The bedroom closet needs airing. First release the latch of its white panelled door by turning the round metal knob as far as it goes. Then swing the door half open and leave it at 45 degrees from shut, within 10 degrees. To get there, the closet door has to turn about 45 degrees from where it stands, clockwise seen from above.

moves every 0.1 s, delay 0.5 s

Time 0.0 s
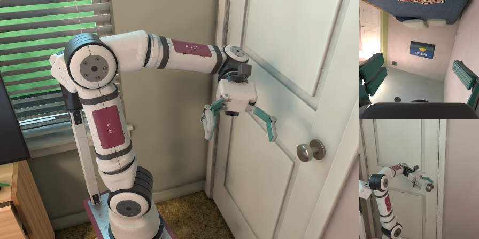C536 R537604380499519402599513501120e458575408

R499499499
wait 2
Re502495500
Re503491499
Re503489499
Re504489499
Re505487499
R500499500e506485499
Re507483499
Re508481498
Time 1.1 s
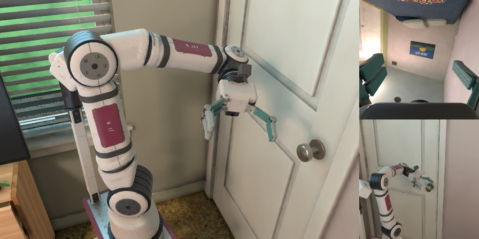C536 R537604380499519402599513501120e458572408

Re509480498
Re510479498
Re511479498
Re512479498
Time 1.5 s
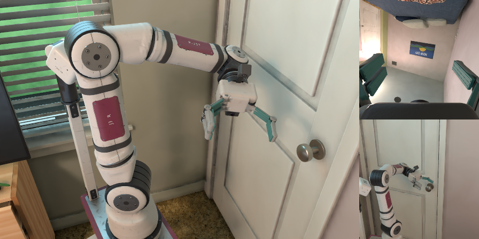C536 R537604380499519402599513502120e460568408

Re513479497
Re514479497
Re515480497
Re515480497
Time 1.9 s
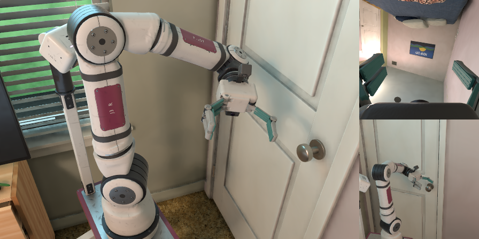C536 R537604380499519402599513501120e465557407

Re516481498
Re517482497
Re517482497
Re517483497
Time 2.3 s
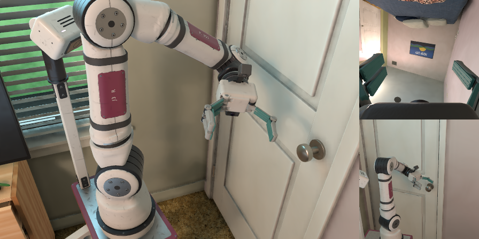C536 R537605380499519402599513501120e471548405

R500498500e517484497
Re516486497
Re513489498
Re510491499
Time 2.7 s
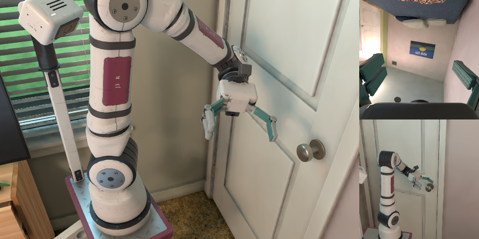C536 R537605380499519402599513501120e478539404

R499498499e508493499
Re507494499
hold
Re504497499
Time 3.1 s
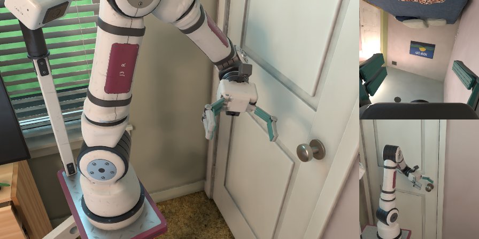C536 R538605380499519402599513501120e485533403

hold
R498497499
hold
hold
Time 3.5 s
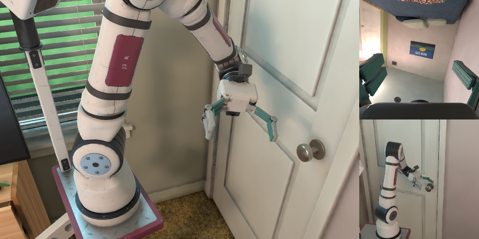C536 R537604380499519402599513501120e488531403

hold
R500507500504500500500
R502518502509500500500
R504533506517500501500
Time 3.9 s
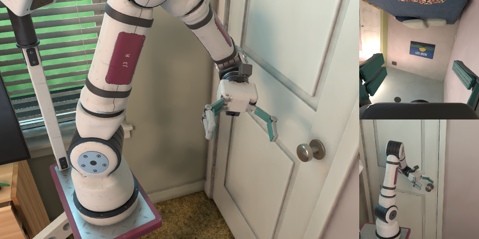C536 R537604380499519402599513502120e488530402

R505545511524500501500
R505550518528500500500
R504551525530500499500
R504548531530501498500
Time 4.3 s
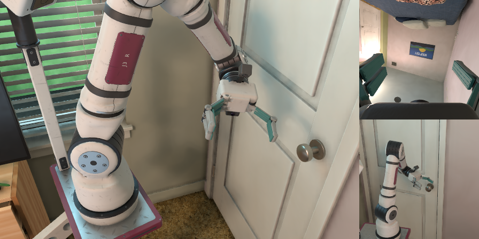C536 R538607381499523403599513502120e489530402

R504544535530502498500
R505540541530503497500e505500491
R507534545530503495500
R509528548530504494500
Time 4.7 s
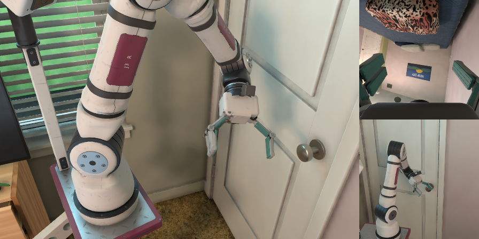C536 R540627387498556417599512506120e491531401

R512523549529505493500
R516516549528507491500
R519510548527508488500
R522505545525510486500
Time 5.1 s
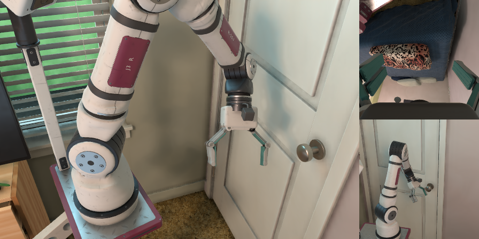C536 R542647403499585448600505506120e493532398

R525501540522511485500
R525499532517513484500
R521498522511513485500
R515497513506511488500
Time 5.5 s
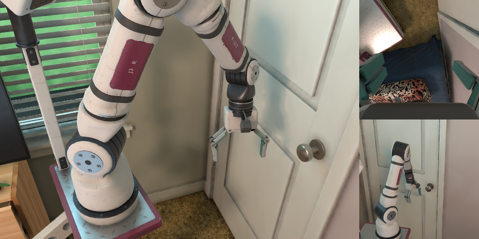C536 R549656425507599487600492496120e495532396

R510497508503509491500
R507497504501507493500
R505497502500506494500
R504497501500505495500
